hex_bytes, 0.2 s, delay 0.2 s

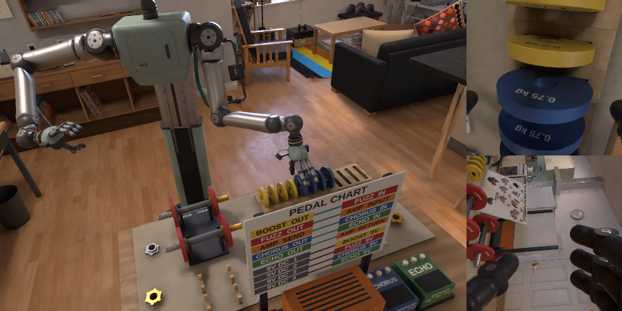R -642 611 1017, 98 -4 -19, -4 -100 1, 45, tips 0 -32 145, 23 31 146, 0 31 146, -23 31 147. L 212 882 1033, 10 95 -29, -31 31 90, 118, tips 0 69 146, 23 -98 133, 0 -67 147, -23 -102 129. Base. Camera 980, -5 59 81, 100 8 0

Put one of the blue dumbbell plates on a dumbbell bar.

800800800800800800A3780080080080080080080080080080080080080980684D8008008002498007CC81F80080A81180087281E800815814800800800
